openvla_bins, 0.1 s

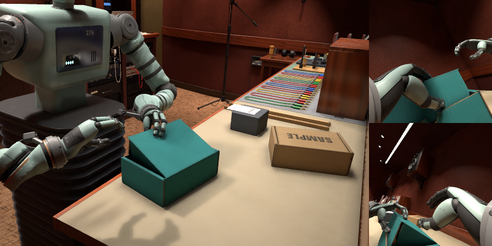R -164 25 699, 55 11 83, 65 -68 -34, 34, tips 13 15 104, 18 62 105, 4 62 105. L -86 39 837, 1 80 -60, -53 51 68, 45, tips 13 -7 105, 18 -64 105, 3 -66 106. Base. Camera 1278, 4 -93 -36

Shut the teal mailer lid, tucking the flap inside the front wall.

128 128 128 128 128 128 108 128 128 128 128 128 128 128 128 128 128 128 128 128 128 128 92 129 130 128 128 128 128 128 128 128 128 128 128
